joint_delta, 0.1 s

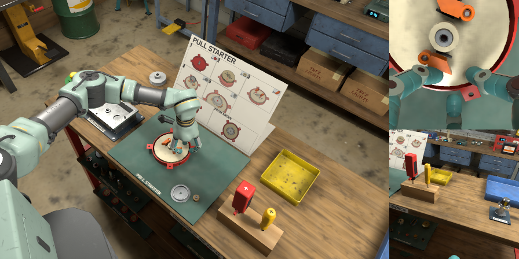R joints -23 36 67 126 -89 88 -131, 314 -410 312, 79 60 -12, 52 -76 -38, 142, tips 0 -82 147, 71 41 147, -71 41 147. L joints 70 48 -80 83 -134 100 73, 539 333 51, 0 0 -100, 37 93 0, 29, tips 0 23 147, 19 -11 146, -20 -12 146. Torso joints 451. Base. Camera 251 -227 950, 31 54 -78, 88 -47 3

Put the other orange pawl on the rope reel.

L500502500496501498495499t500500500i500499500m500500500 B500500500
